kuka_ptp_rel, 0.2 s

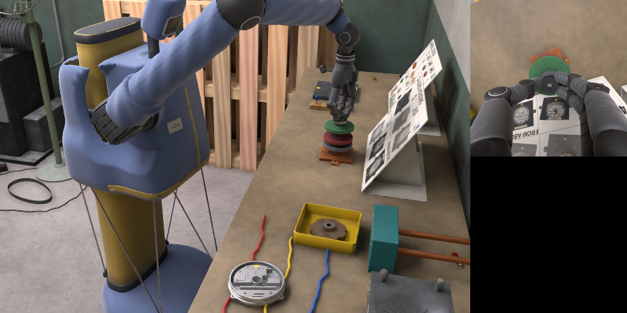R joints 134 0 -107 93 -70 43 104, 649 215 163, 0 0 -100, 17 98 0, 23, tips 0 -24 175, 15 20 177, -15 24 178. Torso joints 454. Base. Camera 1079 -1311 820, -42 77 -47, 88 48 -1

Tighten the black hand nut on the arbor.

PTP_REL {A1 -0.08, A2 0.05, A3 0.05, A4 0.13, A5 0.02, A6 -0.09, A7 4.06}
GRIP(8.3)
